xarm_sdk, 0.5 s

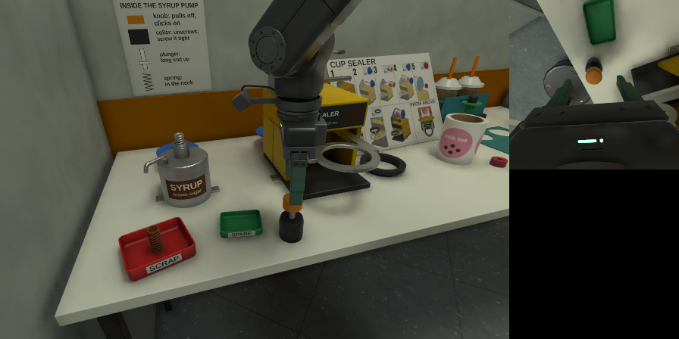R 512 -7 121, 0 0 -100, 60 -80 0, 84. Camera 306 355 372, 55 -68 -48, -78 -62 -2
arm.set_servo_cartesian([511.9, -6.9, 120.9, 180.0, 0.0, 36.9])
arm.set_gripper_position(652)

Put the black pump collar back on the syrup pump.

arm.set_servo_cartesian([511.9, -6.2, 89.4, 180.0, 0.0, 36.9])
